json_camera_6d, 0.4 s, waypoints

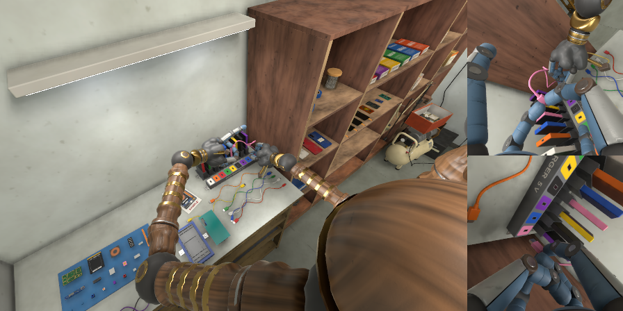R 123 -19 1241, -44 -18 88, -19 -94 -29, 0, tips 0 33 117, 9 -1 176, 1 -8 152, -9 0 176. L 2 -39 1027, 70 -21 68, 62 66 -43, 6, tips 0 12 161, 115 0 177, 0 -13 162, -116 0 177. Base. Camera 1020, -3 -67 -74
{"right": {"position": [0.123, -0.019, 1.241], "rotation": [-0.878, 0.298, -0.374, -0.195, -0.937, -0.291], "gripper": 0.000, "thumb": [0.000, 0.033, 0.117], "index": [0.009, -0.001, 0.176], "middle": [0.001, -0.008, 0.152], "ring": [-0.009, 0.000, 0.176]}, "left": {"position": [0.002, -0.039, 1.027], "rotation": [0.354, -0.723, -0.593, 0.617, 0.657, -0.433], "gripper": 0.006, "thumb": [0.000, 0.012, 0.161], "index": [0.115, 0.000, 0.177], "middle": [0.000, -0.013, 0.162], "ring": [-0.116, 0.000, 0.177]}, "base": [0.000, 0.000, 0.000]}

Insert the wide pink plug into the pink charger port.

{"right": {"position": [0.119, -0.030, 1.279], "rotation": [-0.880, 0.297, -0.371, -0.195, -0.937, -0.289], "gripper": 0.000, "thumb": [0.000, 0.035, 0.122], "index": [-0.010, 0.000, 0.163], "middle": [0.000, -0.020, 0.140], "ring": [0.010, 0.000, 0.163]}, "left": {"position": [0.001, -0.032, 1.057], "rotation": [0.174, -0.821, -0.543, 0.778, 0.453, -0.435], "gripper": 0.000, "thumb": [0.000, 0.000, 0.151], "index": [0.115, 0.000, 0.177], "middle": [-0.001, 0.008, 0.144], "ring": [-0.116, 0.000, 0.177]}, "base": [0.000, 0.000, 0.000]}
